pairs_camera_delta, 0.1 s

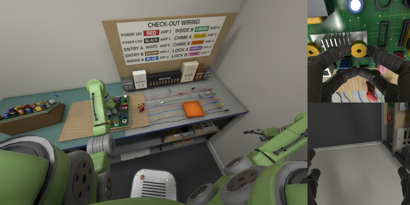R 565 231 557, 0 62 79, -12 -78 61, 126, tips 18 -74 147, 18 74 147, -18 74 147, -18 -74 147. L -260 65 744, 19 60 78, -5 -79 62, 18, tips 19 17 146, 18 -17 146, -18 -6 142, -18 6 142. Base. Camera 707, 0 -62 -79

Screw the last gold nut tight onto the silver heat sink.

R: position x=+0 y=+0 z=+0 rotation rx=-0.1 ry=+0.0 rz=+0.0 middle middle_x=+0 middle_y=+0 middle_z=+0 | L: position x=-1 y=+7 z=-4 rotation rx=-0.1 ry=+17.1 rz=+21.4 grip=-14 thumb thumb_x=+0 thumb_y=-13 thumb_z=-5 index index_x=+0 index_y=+19 index_z=-7 middle middle_x=+0 middle_y=+8 middle_z=-4 ring ring_x=+0 ring_y=-8 ring_z=-3 | base forward=+0 left=+0 turn_left=+0.0
